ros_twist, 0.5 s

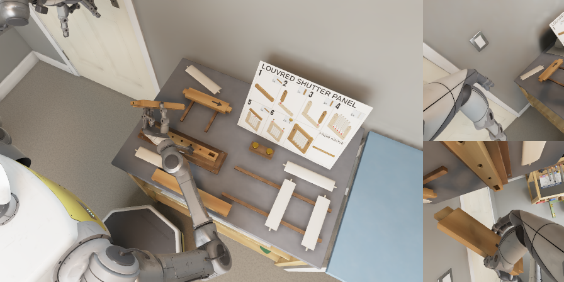R 527 111 204, 69 57 45, -29 79 -54, 52, tips 13 17 134, 26 85 135, 8 85 135, -11 47 60. L 540 404 416, 0 0 -100, -100 0 0, 104, tips 9 10 133, 26 -112 135, 7 -113 135, -11 -43 72. Base. Camera 235 -406 1100, 31 27 -91, 62 -78 -2

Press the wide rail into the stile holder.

right_twist: {linear: {x: -0.061, y: 0.042, z: 0.007}, angular: {x: 0.56, y: 1.01, z: -0.45}}
right_gripper: {position: 0.037}
right_thumb: {thumb_x: 0.000, thumb_y: 0.002, thumb_z: 0.000}
right_index: {index_x: 0.000, index_y: 0.000, index_z: 0.000}
right_middle: {middle_x: 0.000, middle_y: 0.000, middle_z: 0.000}
right_ring: {ring_x: 0.000, ring_y: 0.000, ring_z: 0.000}
left_twist: {linear: {x: 0.000, y: 0.001, z: 0.000}, angular: {x: 0.00, y: 0.00, z: 0.00}}
left_gripper: {position: 0.104}
left_thumb: {thumb_x: 0.000, thumb_y: 0.000, thumb_z: 0.000}
left_index: {index_x: 0.000, index_y: 0.000, index_z: 0.000}
left_middle: {middle_x: 0.000, middle_y: 0.000, middle_z: 0.000}
left_ring: {ring_x: 0.000, ring_y: 0.000, ring_z: 0.000}
cmd_vel: {linear: {x: 0.000, y: 0.000}, angular: {z: 0.000}}
